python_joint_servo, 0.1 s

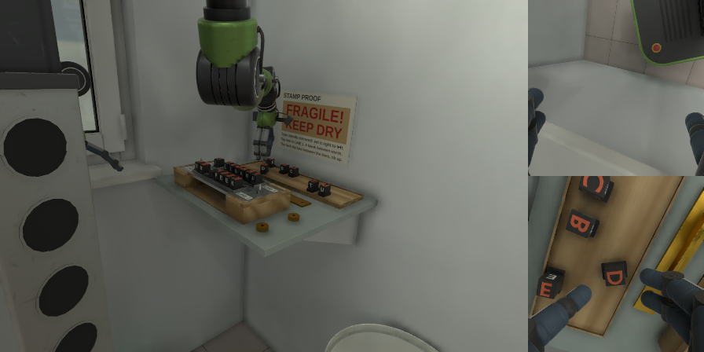R joints -16 8 87 -8 -58 -168, 562 -98 73, -4 0 -100, -100 -9 4, 45, tips 0 -32 145, 12 30 147, -12 30 147. L joints -22 -49 126 0 -97 2, 154 193 52, 32 -11 -94, -88 32 -34, 126, tips 0 75 145, 12 -74 147, -12 -74 147. Torso joints 791. Base. Camera -312 -472 309, 87 37 -31, 41 -91 4
right.servo_j([-0.271, 0.143, 1.514, -0.133, -1.009, -2.926])
right.gripper.move(0.045)
right.move_thumb(0.000, -0.032, 0.145)
right.move_index(0.012, 0.030, 0.147)
right.move_middle(-0.012, 0.030, 0.147)
left.servo_j([-0.387, -0.852, 2.201, 0.008, -1.697, 0.037])
left.gripper.move(0.126)
left.move_thumb(0.000, 0.075, 0.145)
left.move_index(0.012, -0.074, 0.147)
left.move_middle(-0.012, -0.074, 0.147)
torso.move(0.791)
base.move(0.000, 0.000, 0.000)

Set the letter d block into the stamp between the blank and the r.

right.servo_j([-0.269, 0.149, 1.432, -0.132, -0.933, -2.927])
right.gripper.move(0.035)
right.move_thumb(0.000, -0.027, 0.145)
right.move_index(0.012, 0.024, 0.147)
right.move_middle(-0.012, 0.026, 0.147)
